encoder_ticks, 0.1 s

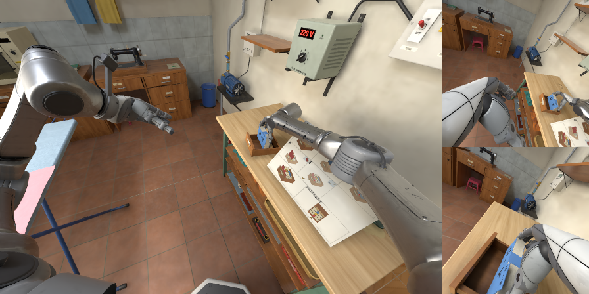R joints 69 26 -69 49 66 -41 27, 876 -132 887, -1 10 -100, 96 26 1, 104, tips 8 -18 130, 25 120 131, 7 119 132, -11 114 131. L joints 32 64 6 130 -105 92 -73, 498 224 1189, 21 -75 -62, -79 -50 34, 104, tips 9 10 133, 25 -112 135, 6 -113 135, -11 -113 131. Torso joints 759. Base. Camera 138 14 1462, 71 11 -69, 15 -99 0
2836,2347,1257,2600,2804,1577,2354,104,8,-18,130,25,120,131,7,119,132,-11,114,131,2414,2773,2119,3529,855,3095,1212,104,9,10,133,25,-112,135,6,-113,135,-11,-113,131,759,0,0,2048

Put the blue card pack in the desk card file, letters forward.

2836,2323,1256,2554,2819,1585,2324,104,8,5,136,24,106,135,6,110,133,-11,114,131,2415,2773,2119,3530,855,3096,1213,104,9,10,133,25,-112,135,6,-113,135,-11,-113,131,759,0,0,2048
